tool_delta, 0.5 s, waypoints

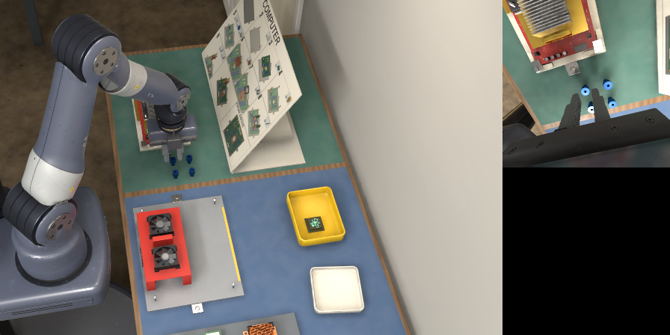R -109 1406 1074, 0 100 0, 98 0 21, 22. Base. Camera 2269, 5 80 60, 100 -6 0

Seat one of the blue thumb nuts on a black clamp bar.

R500499518 B500500500
